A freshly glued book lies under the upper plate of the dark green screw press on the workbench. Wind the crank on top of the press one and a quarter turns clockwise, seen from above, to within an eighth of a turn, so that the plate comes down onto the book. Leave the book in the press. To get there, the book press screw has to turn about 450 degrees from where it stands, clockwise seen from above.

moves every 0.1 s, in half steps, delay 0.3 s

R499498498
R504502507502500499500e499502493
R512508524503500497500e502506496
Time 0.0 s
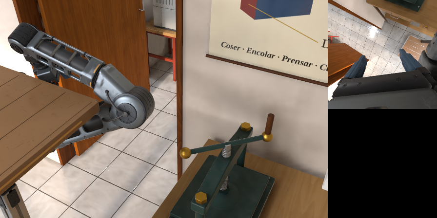C537 R414663495527592528508527404094e473645444

R529516547505498496500e504514489
R548524570508496494500e500516469
R564530577509496489500e502522462
R577528574511498488500e496518454
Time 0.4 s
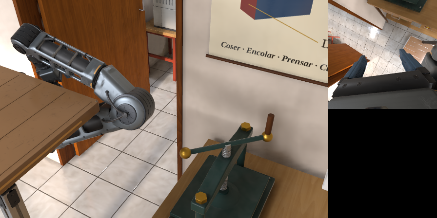C537 R416665498528592529509528404094e473646443

R588526567510498487500e497520450
R597522554508498485500e492516444
R603520542507498484500e493522448
R609516531506500482500e488514445
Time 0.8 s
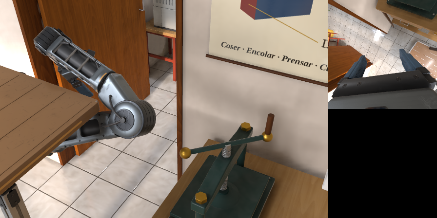C537 R430671514533588535513532406094e473650437

R613514517503502482500e490522451
R616510505502504483500e494530458
R618508495500506482500e498538463
R619504486497506481500e495530465
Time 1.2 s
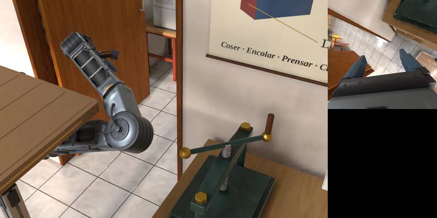C537 R452676522542583538517533407094e471653426

R615502479496506483500
R615500472496508483500
R612498466494508484500
R611498462492508484500e488512471
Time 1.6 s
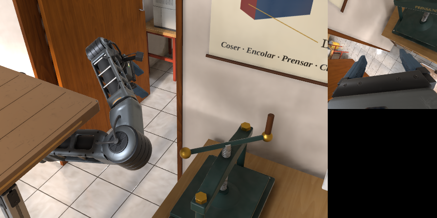C537 R477679521552578535518530406094e470660419

R610498457490508485500e488506473
R611496454491508486500e489506478
R609496453491508486500e492508481
R607498450491510486500e497518487
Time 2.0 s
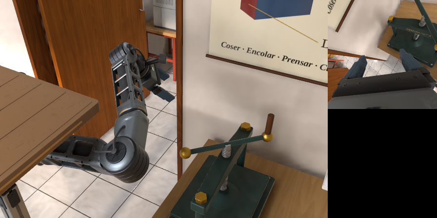C537 R500680514562574528516523404094e468664412

R605498448491508489500e501526492
R606498446491508492500e501518494
R606498446491508492500
R603500445492506494500
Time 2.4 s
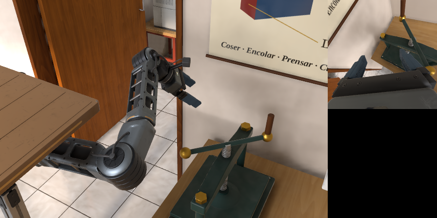C537 R526680503570570518512514402094e467668408

R601502447491506495500
R603504445491506495500
R598504449492504494500e506502510
R591506453493504495500e507500515
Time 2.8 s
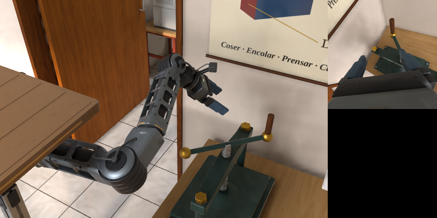C537 R545681494572568512508508401094e467669408

R571504464493502495500
R546502477496502495500
R523498486
hold
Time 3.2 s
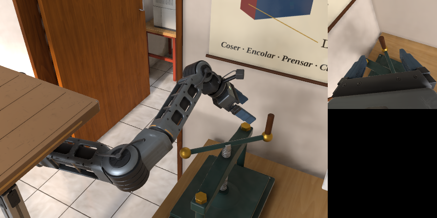C537 R567684483574567505506501400094e469670412

hold
R497494500
hold
R500498500500500500462
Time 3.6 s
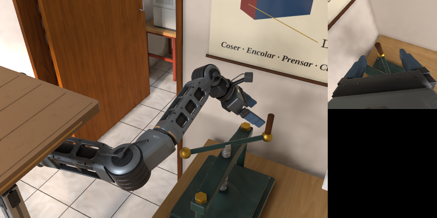C537 R570684481575566504505500400094e470671413

R509510505
R522524510
R536536515500498500500
R546544514500498500460
R550548513500498500460
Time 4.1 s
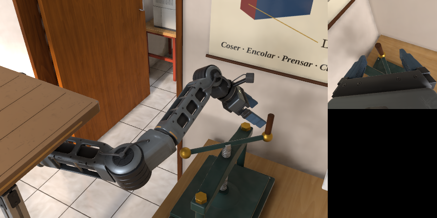C537 R572686482575566504505500400094e470672413

R549546509500498497467
R545542504
R539534504
R527522501500500500500
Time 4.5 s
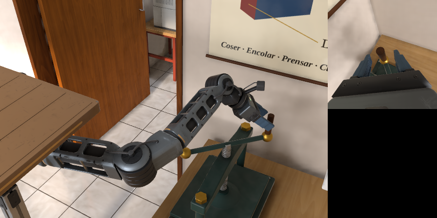C537 R583697485575566505507500400055e475678422

R514510501
R504500499
hold
hold
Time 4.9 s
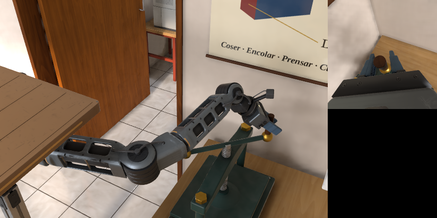C537 R590703486575566505507500400040e476681426

R496496498500500500481
hold
hold
hold
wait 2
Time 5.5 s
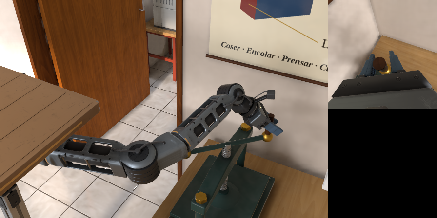C537 R590703486575566505507500400040e477682427

hold
R497494500502500499494
hold
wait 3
R494492499
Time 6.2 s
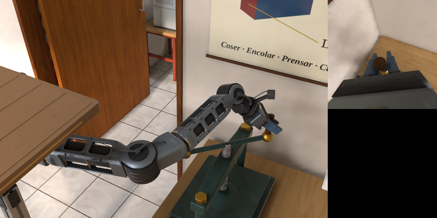C537 R590703486575566505507500400026e477682427

R494490499
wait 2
R500490456502506499500e491494476
R502490412502512499500e487492456
R493490376501516502500
R477492376501514502500
R457494380501516502500
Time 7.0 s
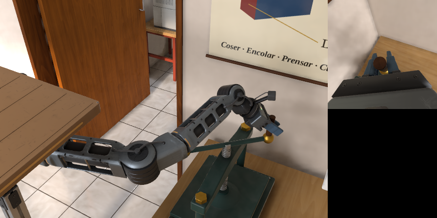C537 R591703478576566501502499400026e475681423

R439494387501514502500
R422494401500514503500e443502407
R408496412501512504500e441496411
R395496431501510504500
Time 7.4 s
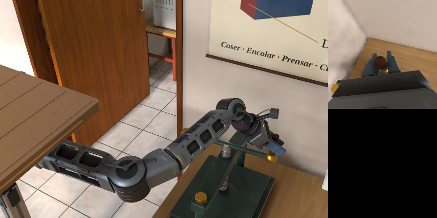C537 R586703457574566494492500400026e470682411

R387496446502508506500
R381498467501506507500
R378498488501504507500
R378498510501500507500e449496454
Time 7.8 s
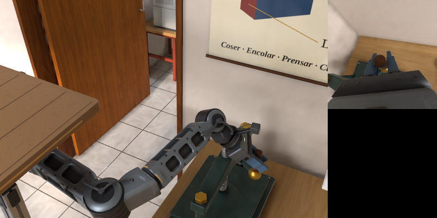C537 R567703440573568488484500401026e457682393

R379498530501496507500e461492465
R386498554501490507500e475492479
R396498572499486506500
R411500593499482506500
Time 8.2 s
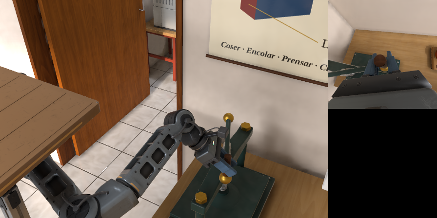C537 R539704440569571487481500402026e443683379

R426500608499478506500
R446500623501474504500
R467500629500472503500
R487500631500472503500
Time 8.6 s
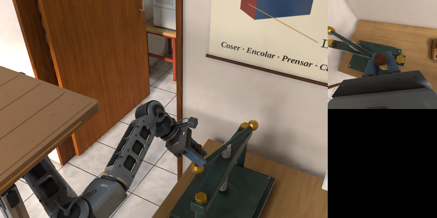C537 R522704452568573493489500401026e441682378

R503500628498474501500e569484573
R521500625500474500500
R539500621500476497500
R557500609500480497500
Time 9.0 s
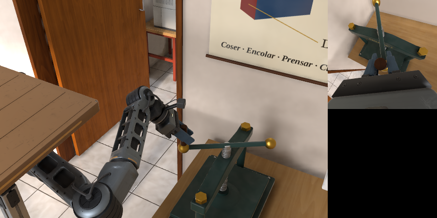C537 R515704481567574506509500400026e456679391

R571500597502484496500
R588498580503490495500
R599498566503492495500
R609498547502496493500
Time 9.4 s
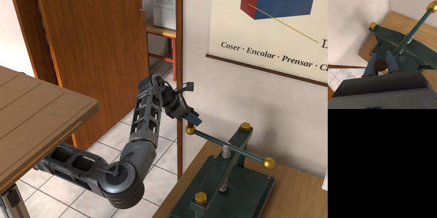C537 R527704504567573515523500403026e468679408

R615498529502500493500e522504555
R619498505504504492500e517504546
R621498485502506493500e512506537
R617500462502510493500e511508532
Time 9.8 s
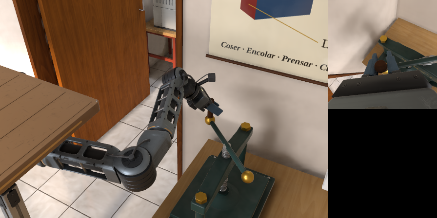C537 R545704515568571518525500403026e474680419

R610500442503512495500e507510520
R599500419502514496500e502506506
R590500402502514496500e496506493
R571500386503516495500e492508475
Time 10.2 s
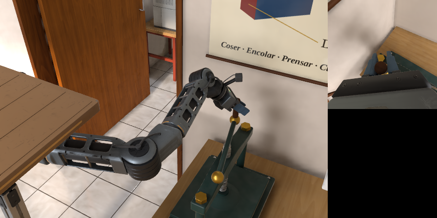C537 R572704511572568514519499402026e477680430

R552500375502516496500e490508464
R533498368502516496500
R512498368500516497500
R490498370502518499500
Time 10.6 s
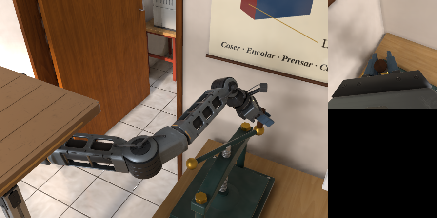C537 R588704494574567507510499400026e478680431

R472496373500516500500
R454498379501516502500e457504411
R439498389503514503500e453500409
R422498401501512504500
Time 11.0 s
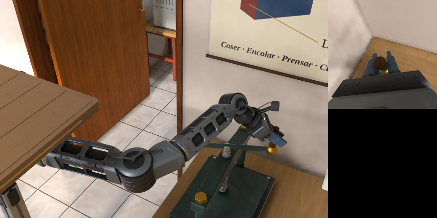C537 R590705468575566498498500400026e474681419

R410496414501512504500
R399498433501510504500
R402498452501508504500
R434496471
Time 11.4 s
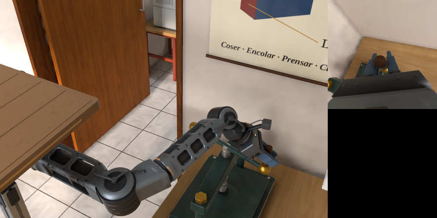C537 R574705445573568490487500401026e460682396

R471496488
hold
hold
R495494497500500500540
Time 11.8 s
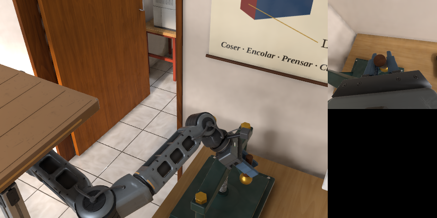C537 R562705439571569488483500401026e453683388

R495492497500500500540
R495492497500500500540
R494492499500500500540
R497494503500500500540
R497490503500500500540
R488484502500500500537
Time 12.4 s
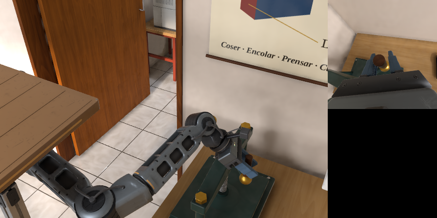C537 R561705438571569487483500401038e453683387

R477476504
R460460505
R445444506
R440434509
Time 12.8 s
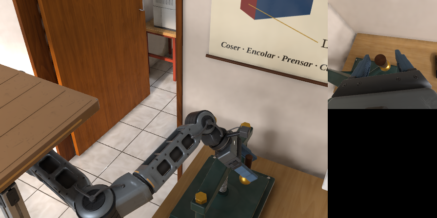C537 R561704439571569487483500401074e453682388

R440432509501500502500
R440434509
R444438508500500503500
R457450505500500503500e488464495
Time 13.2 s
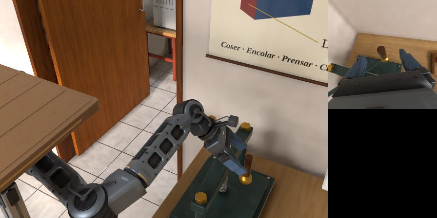C537 R550692441571569487483500402093e448675384

R473466505e493474498
R486482502e497488500
R494492499e501498502
Re501500502
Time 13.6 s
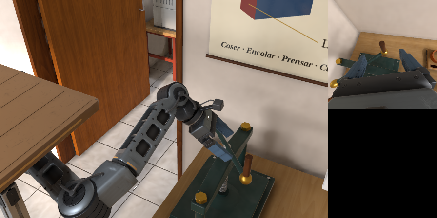C537 R540681443570570488483500401093e446669382

hold
hold
hold
hold
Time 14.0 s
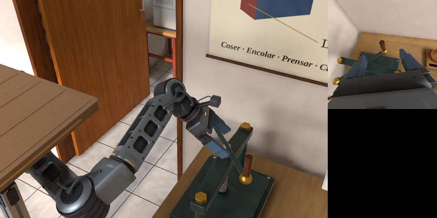C537 R539680443570571488483500401093e446668382

hold
hold
hold
hold
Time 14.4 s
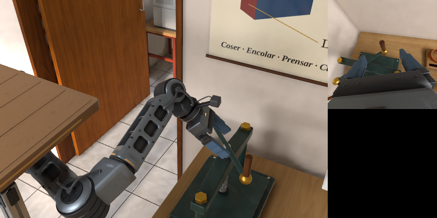C537 R539680443570571488483500401093e446668382

hold
hold
hold
hold
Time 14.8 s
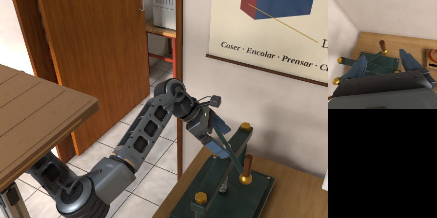C537 R539680443570571488483500401093e446668382

done
